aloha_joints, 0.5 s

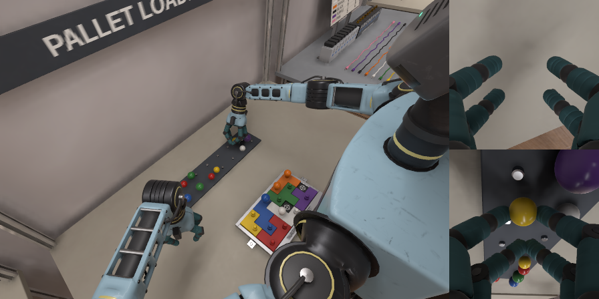R joints 60 22 -64 42 -93 78 -3, 574 -162 903, -10 41 -91, -97 -24 0, 20, tips 19 -19 130, 19 17 131, -19 7 130, -19 -4 129. L joints 83 73 -97 127 -100 81 -71, 375 263 1009, 0 0 -100, -58 -81 0, 40, tips 18 28 131, 19 -28 131, -19 -28 131, -19 28 131. Torso joints 813. Base. Camera 92 326 1651, 49 -43 -76, -73 -68 -8
[1.448, 1.277, -1.685, 2.215, -1.744, 1.407, -1.240, 0.36, 0.018, 0.028, 0.131, 0.019, -0.028, 0.131, -0.019, -0.028, 0.131, -0.019, 0.028, 0.131, 1.048, 0.379, -1.120, 0.729, -1.623, 1.363, -0.048, 0.18, 0.019, -0.019, 0.130, 0.019, 0.017, 0.131, -0.019, 0.007, 0.130, -0.019, -0.004, 0.129, 0.813, 0.000, 0.000, 0.000]

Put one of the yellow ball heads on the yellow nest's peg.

[1.448, 1.277, -1.685, 2.215, -1.744, 1.407, -1.240, 0.36, 0.018, 0.028, 0.131, 0.019, -0.028, 0.131, -0.019, -0.028, 0.131, -0.019, 0.028, 0.131, 0.991, 0.581, -1.143, 1.353, -1.634, 1.421, 0.258, 0.04, 0.019, -0.010, 0.128, 0.019, 0.004, 0.126, -0.019, -0.004, 0.124, -0.019, 0.006, 0.124, 0.813, 0.000, 0.000, 0.000]
